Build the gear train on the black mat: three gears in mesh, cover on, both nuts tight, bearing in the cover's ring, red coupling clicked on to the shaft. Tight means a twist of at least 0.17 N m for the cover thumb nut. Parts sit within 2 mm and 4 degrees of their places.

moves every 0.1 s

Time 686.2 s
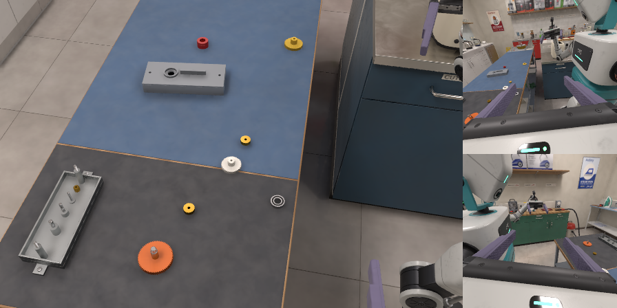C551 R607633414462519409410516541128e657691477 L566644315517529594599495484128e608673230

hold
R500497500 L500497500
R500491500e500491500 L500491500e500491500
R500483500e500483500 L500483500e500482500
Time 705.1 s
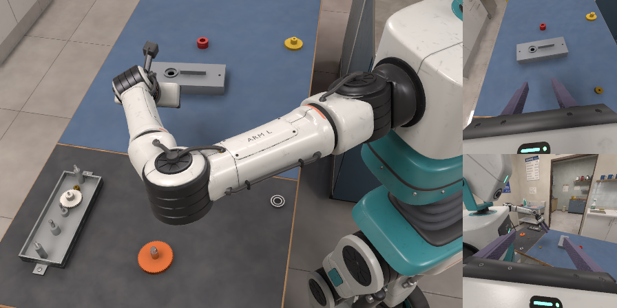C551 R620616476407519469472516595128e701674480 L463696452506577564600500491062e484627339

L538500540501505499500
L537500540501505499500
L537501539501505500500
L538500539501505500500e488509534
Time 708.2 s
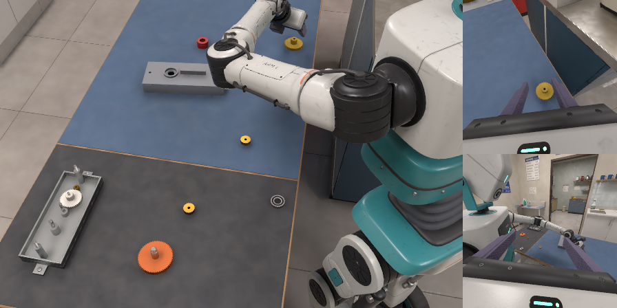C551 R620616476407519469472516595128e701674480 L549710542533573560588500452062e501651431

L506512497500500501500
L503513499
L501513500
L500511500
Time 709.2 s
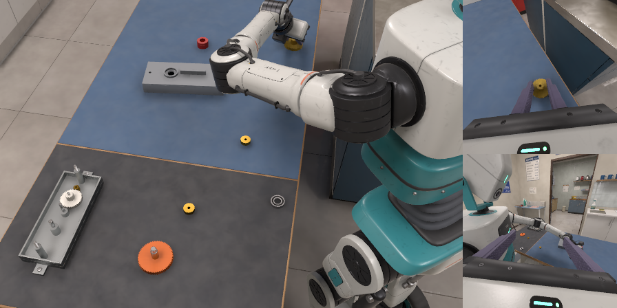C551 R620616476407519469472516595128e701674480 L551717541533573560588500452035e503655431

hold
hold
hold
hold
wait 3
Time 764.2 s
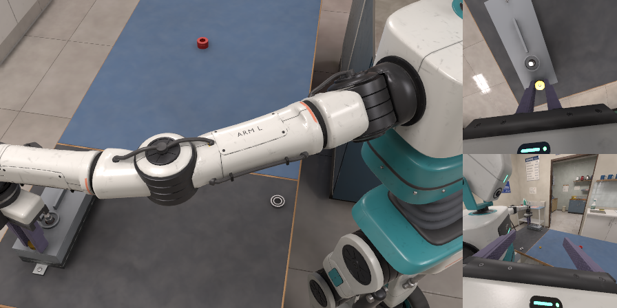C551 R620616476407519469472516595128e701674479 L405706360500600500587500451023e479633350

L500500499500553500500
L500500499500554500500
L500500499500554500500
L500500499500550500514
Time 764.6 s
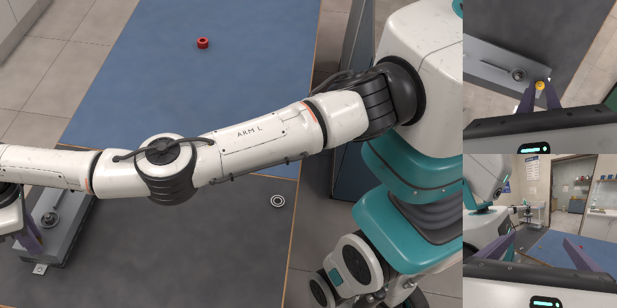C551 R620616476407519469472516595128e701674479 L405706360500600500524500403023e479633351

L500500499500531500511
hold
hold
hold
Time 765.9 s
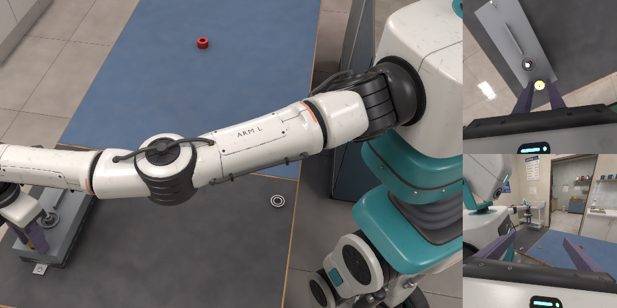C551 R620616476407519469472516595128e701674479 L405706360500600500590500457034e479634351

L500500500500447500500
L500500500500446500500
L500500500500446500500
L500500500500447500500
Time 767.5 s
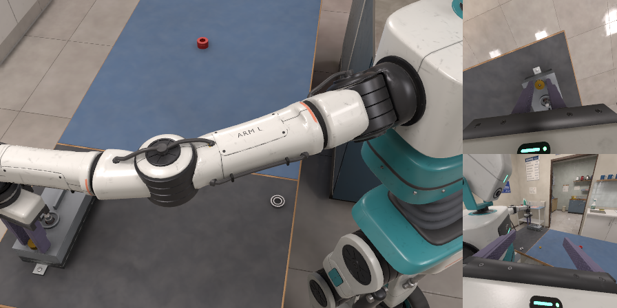C551 R620616476407519469472516595128e701674479 L405706360500600500404499529034e479633350

L501500500500447500500
L500500501500446500500
L500500499500446499500
L500500500500447500500
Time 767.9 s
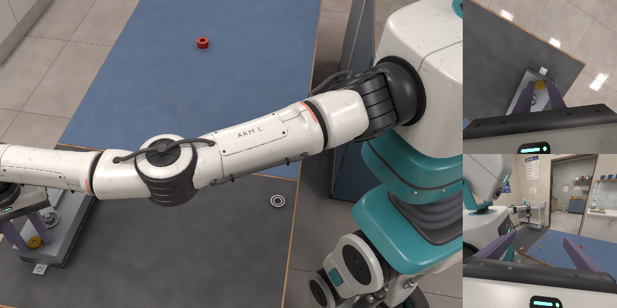C551 R620616476407519469472516595128e701674479 L405706360500600500413500450034e479634350

L500500501500447500500
L500500500500450500500
L500500500500469500500
L501500500500490500500
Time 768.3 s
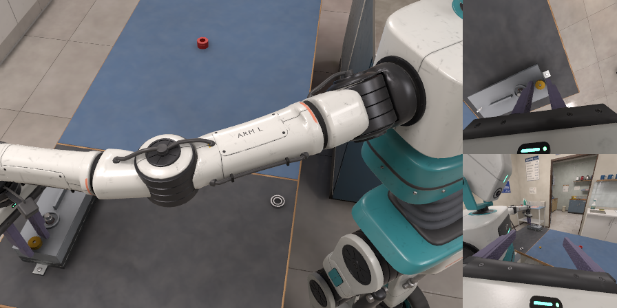C551 R620616476407519469472516595128e701674479 L404706360500600500455499411034e479634350

hold
L500500500500500500478
hold
hold
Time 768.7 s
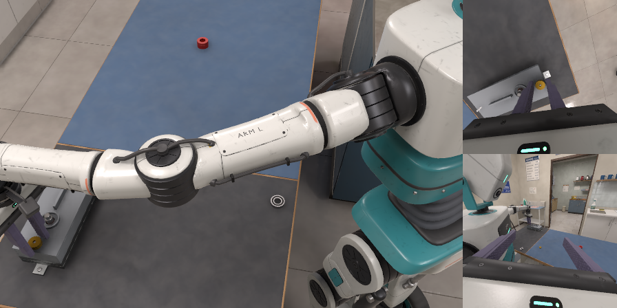C551 R620616476407519469472516595128e701674479 L404706360499600499455499411024e479633350

hold
hold
hold
L501500501501504500500
L501500501501523499500
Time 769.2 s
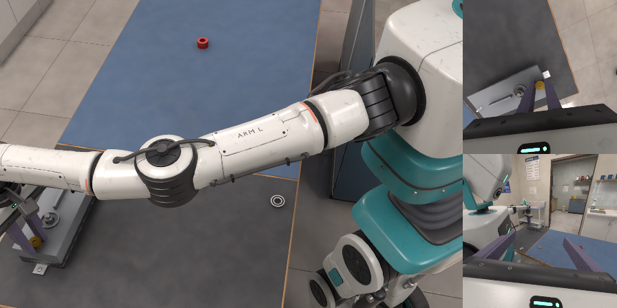C551 R620616476407519469472516595128e701674479 L404706360499600500453499412023e479633349

L501500501500543499500
L501500501500552500500
L501500501500554500500
L501500501500554500500
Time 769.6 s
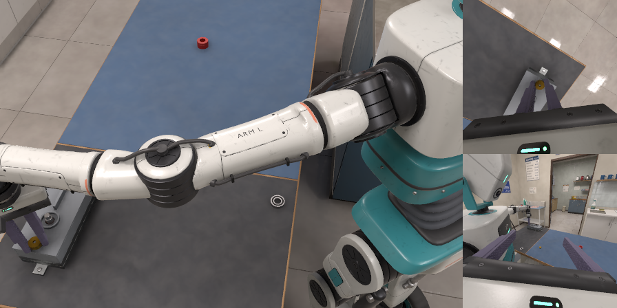C551 R620616476407519469472516595128e701674479 L404706360500600500406500465023e479633350

L501500501500554500500
L501500501500554500500
L501500501500554500500
L501500501500555500500
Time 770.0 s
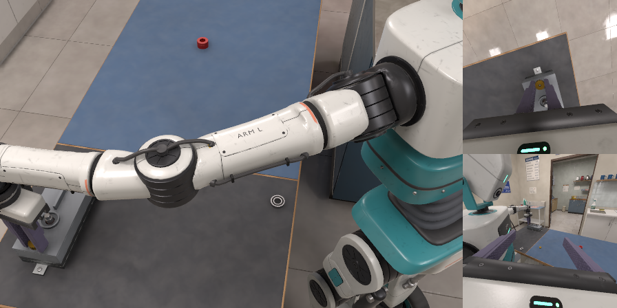C551 R620616476407519469472516595128e701674479 L404706360500600500410500544023e479633350

L501500501500555500500
L501500501500554500500
L501500501500554499500
L501500501500554499500
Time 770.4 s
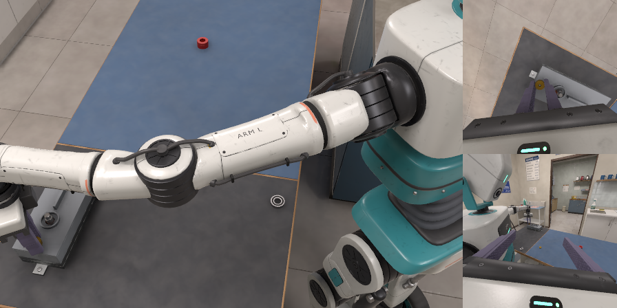C551 R620616476407519469472516595128e701674479 L404706360500600500471500596023e479634350

L501501501500554500500
L501501501500554500500
L501501500500554500500
L501501501500555500500
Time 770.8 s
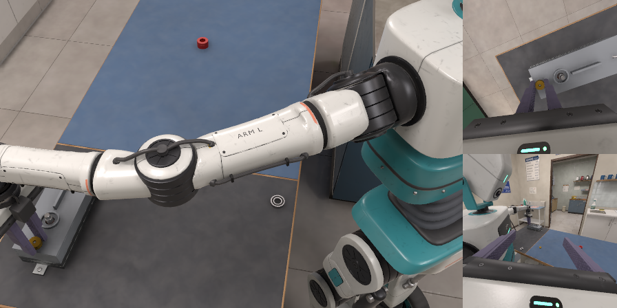C551 R620616476407519469472516595128e701674479 L404706360500600500550500587023e479634350

L501501501500555500500
L501501501500554500500
L501501501500554500500
L501501501499554500500
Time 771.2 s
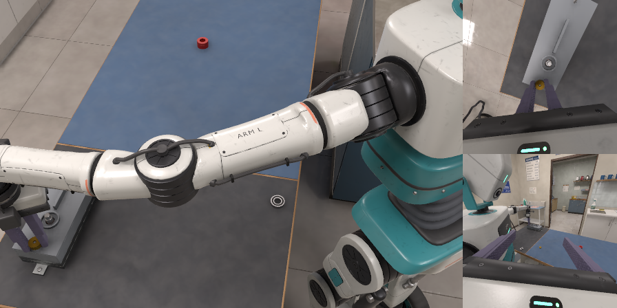C551 R620616476407519469472516595128e701674479 L404706360500600500597500522023e479634350

L501501501499554500500
L501501501500555500500
L501501500500555499500
L501501501500554499500
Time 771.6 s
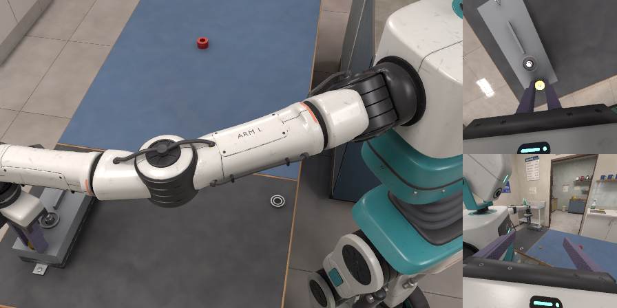C551 R620616476407519469472516595128e701674479 L404706360500600500582500443023e479634350

L501501501500554500500
L501501501500554500500
L501501501500550500514
L501501501500531499511
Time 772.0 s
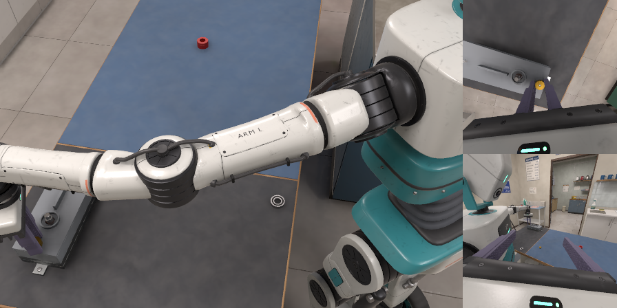C551 R620616476407519469472516595128e701674479 L404706360499600500517500401023e479633349

L501501501500511499500
hold
hold
L500500499
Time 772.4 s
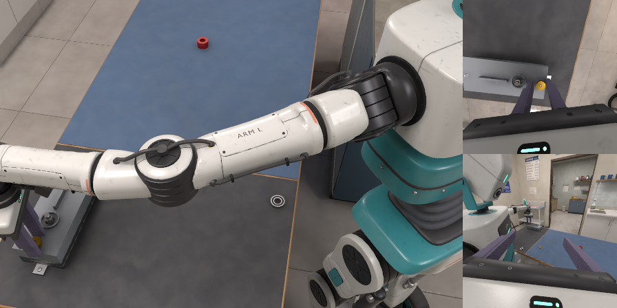C551 R620616476407519469472516595128e701674479 L405707360500600500507500400034e479634350

hold
hold
hold
L500499500500477500500
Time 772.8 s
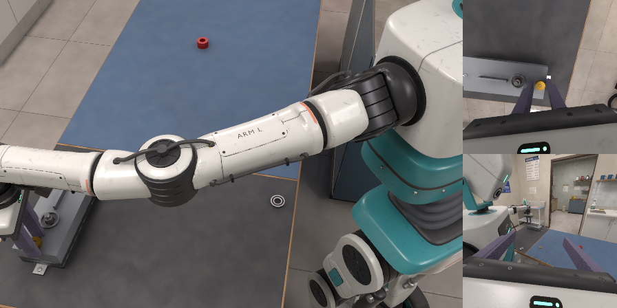C551 R620616476407519469472516595128e701674479 L405707360500600500512500401034e479634350

L500499500500455500500
L500500500500448500500
L500500500500447500500
L500500500500447500500
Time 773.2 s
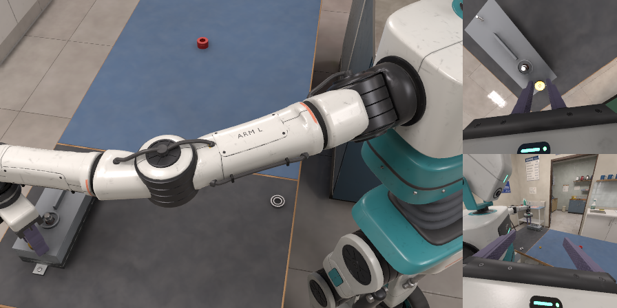C551 R620616476407519469472516595128e701674479 L405707360500600500580500440034e479634350

L500500499500447500500
L500500500500448500500
L499500500500448500500
L499500500500447500500
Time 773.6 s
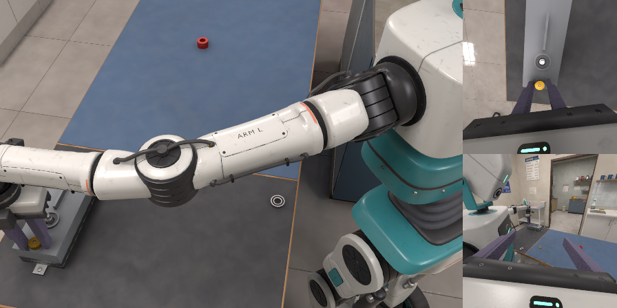C551 R620616476407519469472516595128e701674479 L405707360500600500599500516034e479634350

L500500500500447500500
L500500500500447500500
L500500500500447500500
L500500500500447500500
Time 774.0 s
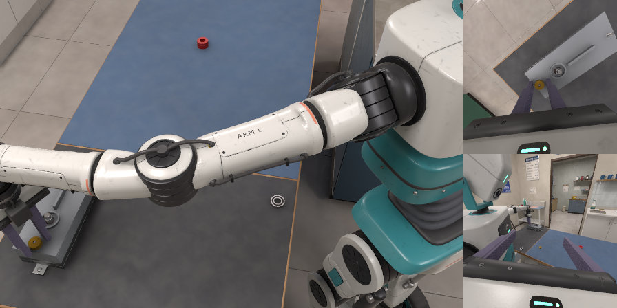C551 R620616476407519469472516595128e701674479 L405707360500600500557500582034e479634351

L500499499500447500500
L500499500500448500500
L500500500500448500500
L500501500500447500500
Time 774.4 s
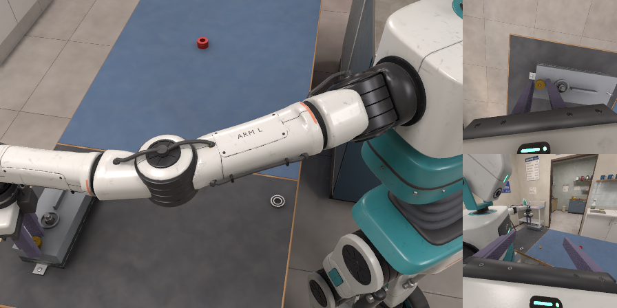C551 R620616476407519469472516595128e701674479 L405706360500600500480500598034e479634350

L499500500500447500500
L499499500500447500500
L500500500500447500500
L500500500500447500500
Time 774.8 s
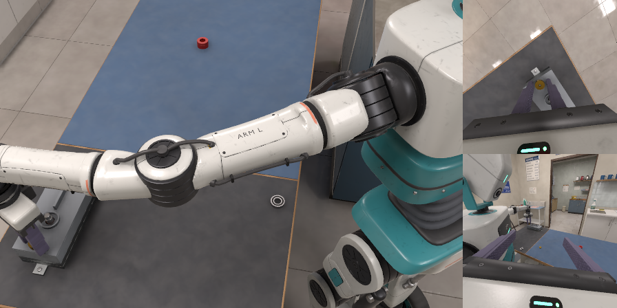C551 R620616476407519469472516595128e701674479 L404706360500600500415500552034e479634350

L500500500500448500500
L500500500500448500500
L501500500500447500500
L501500500500447499500
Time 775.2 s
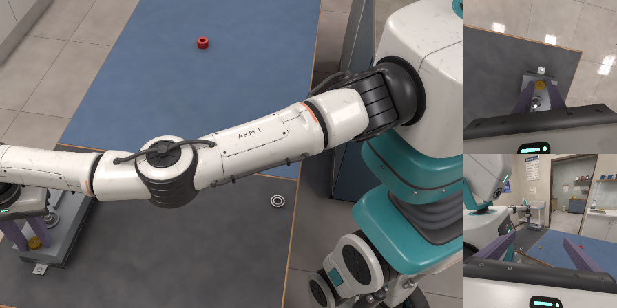C551 R620616476407519469472516595128e701674479 L405706359499600500403499475034e479633349

L500500499500447499500
L500500500500447500500
L500500500500451500500
L500500500500470500500
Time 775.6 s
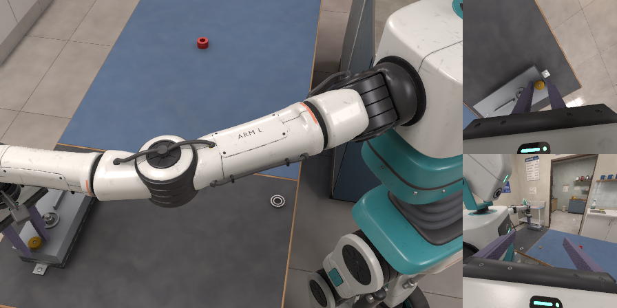C551 R620616476407519469472516595128e701674479 L404706359500600500446500416034e479634350

L500500501500490500500
hold
L501500499500500500478
hold
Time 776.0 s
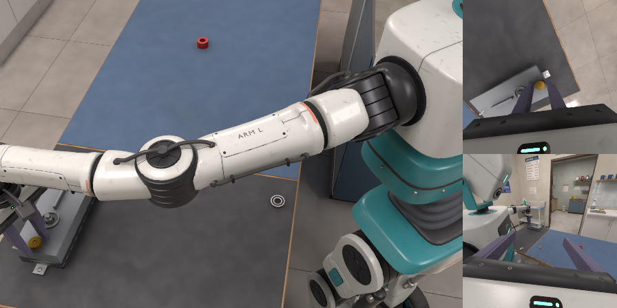C551 R620616476407519469472516595128e701674479 L405706359500600500449500414034e479634350

L500500500
hold
L499500500500504500500
L499500500500522500500
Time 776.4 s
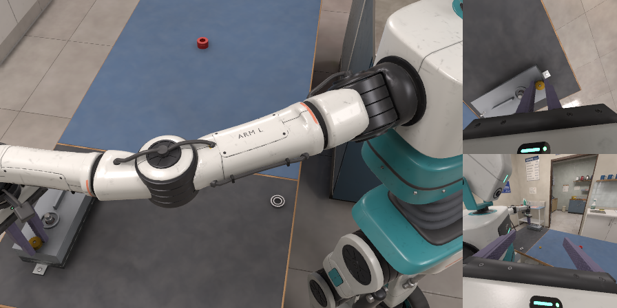C551 R620616476407519469472516595128e701674479 L405706360500600500443500418024e479634350

L499500500500541500500
L499500500500549500500
L499500500500551500500
L500500500500551500500
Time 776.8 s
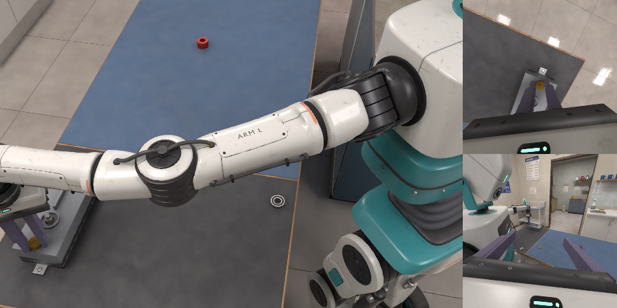C551 R620616476407519469472516595128e701674479 L405706359500600500403500477024e479634350

L500500501500551500500
L500500501500551500500
L500500501500551500500
L501500501500551500500
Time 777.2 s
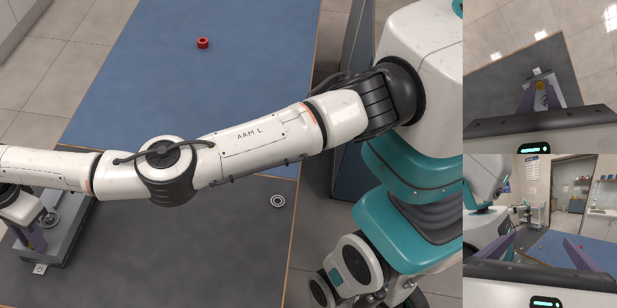C551 R620616476407519469472516595128e701674479 L404706359500600500415500552024e479634351

L501500500500551500500
L501500500500551500500
L501500500500550500500
L501500500500550499500
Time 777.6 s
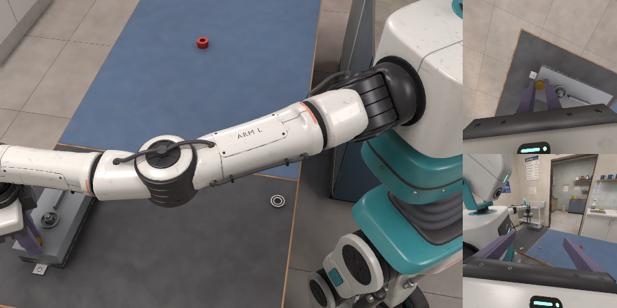C551 R620616476407519469472516595128e701674479 L404706360500600500475500597024e479634350

L502500500500551499500
L502500500500551500500
L502500499500551500500
L502500499500551499500
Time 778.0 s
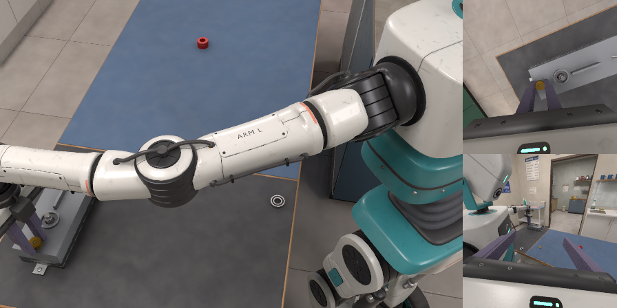C551 R620616476407519469472516595128e701674479 L404706360500600500550500587024e479634350

L502500499499550499500
L500500499500540500500
L500500500500527500515
L500500500500515500510
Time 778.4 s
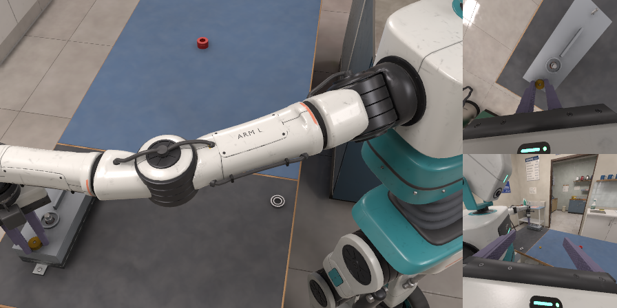C551 R620616476407519469472516595128e701674479 L405706359500600500586500551024e479634351

hold
L500500500500502500500
hold
hold
hold
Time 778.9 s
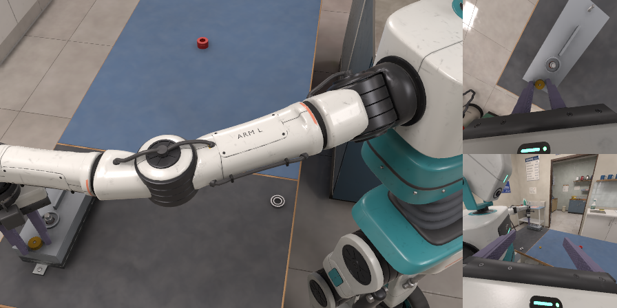C551 R620616476407519469472516595128e701674479 L405706360500600500587500549034e479634351

hold
L500490500
L501481501500501500500
L511480509500505501500
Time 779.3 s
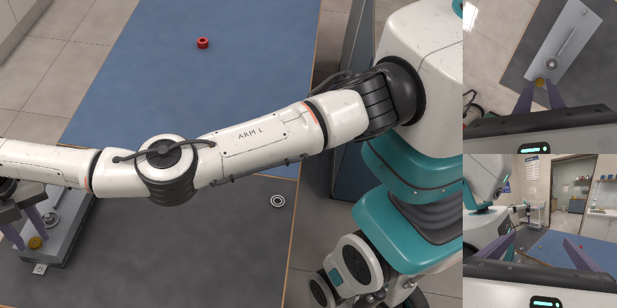C551 R620616476407519469472516595128e701674479 L405701360500600500588500547034e479633350

L524483519500509500528
L535488525500511499500e514462474
L539494530501513499500
L542499531501514499500
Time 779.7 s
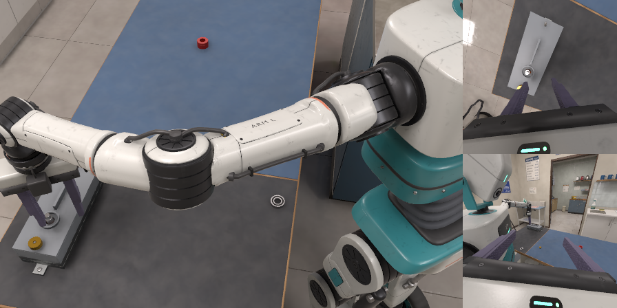C551 R620616476407519469472516595128e701674479 L420697372499600499595501530062e485617338

L543501531501515499500
L543501532501515499500
L543501532501515499500
L542501532501515499500
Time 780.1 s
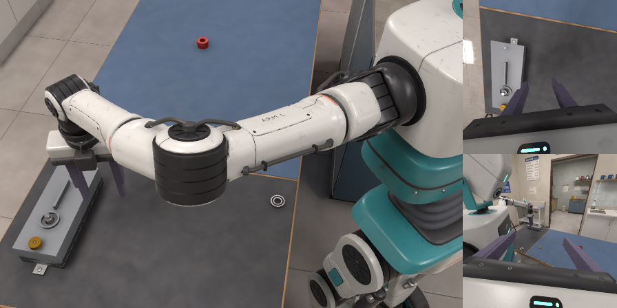C551 R620616476407519469472516595128e701674479 L439697385499600500600501508062e490609334

L542501532500515499500
L542501532500515499500
L542501532501515499500
L541501532501515499500
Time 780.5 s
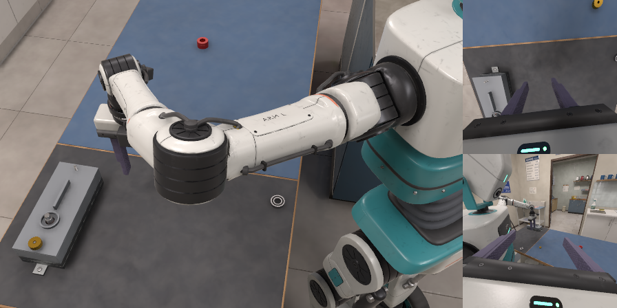C551 R620616476407519469472516595128e701674479 L457697400499600500599500485062e490609334

L541501531500515499500
L542502531500515499500
L542502531500514499500
L541501531500514499500
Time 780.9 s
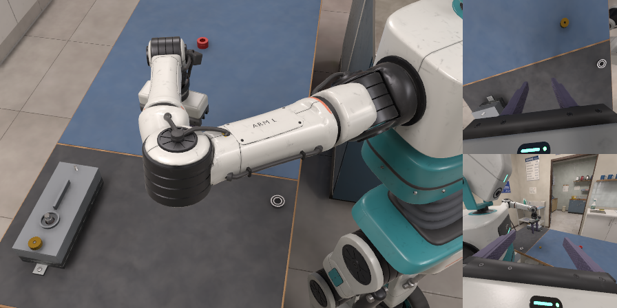C551 R620616476407519469472516595128e701674479 L476698413500600499593500463062e485617339

L541501532501515500500
L541502532501515500500
L541503531500515499500
L541506531500515499500e492548542
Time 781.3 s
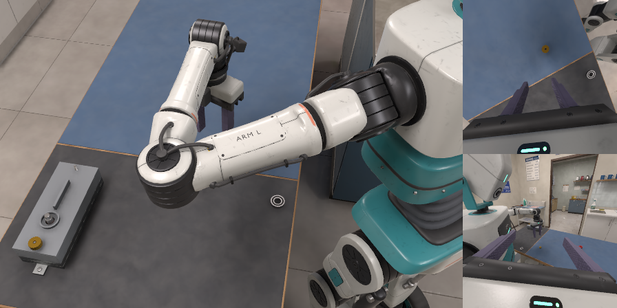C551 R620616476407519469472516595128e701673479 L494699428500600500582500442062e479638352

L540510531500514500500
L537518528500513500500
L532528524500511500500
L522530516500508500500
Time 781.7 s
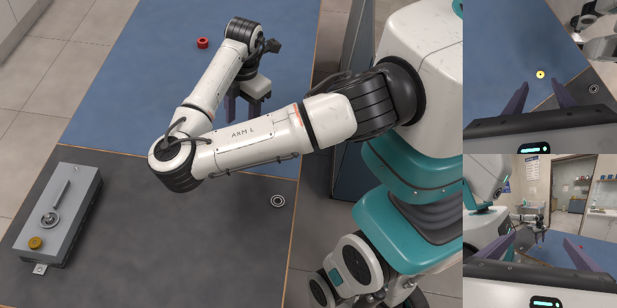C551 R620616476407519469472516595128e701673479 L509708439500600500570500428062e479655371

L511526507
L503517502501501499500
hold
hold
